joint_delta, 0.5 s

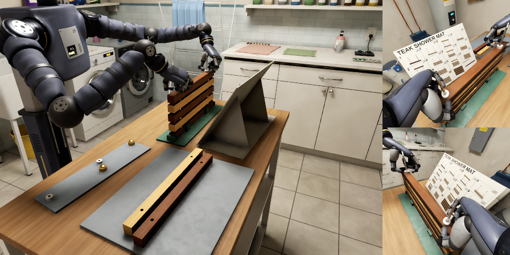R joints 50 31 -44 106 52 -76 47, 564 -57 196, -9 38 -92, 97 23 0, 19, tips 17 23 106, 17 70 108, 6 43 73, -10 40 62, -22 40 56. L joints 69 40 -58 67 98 -69 -12, 644 205 194, -23 -31 -92, -80 59 0, 22, tips 17 -21 107, 17 -71 108, 6 -44 72, -10 -41 63, -22 -39 56. Torso joints 756. Base. Camera 785 -1032 550, -15 88 -46, 99 17 -1

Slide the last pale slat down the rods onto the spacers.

R531526532493554473474501t500500500i500500500m500500501r500500503l500500503 L548481514418510445460497t500498500i500501500m500500503r500501503l500500504 B500500500
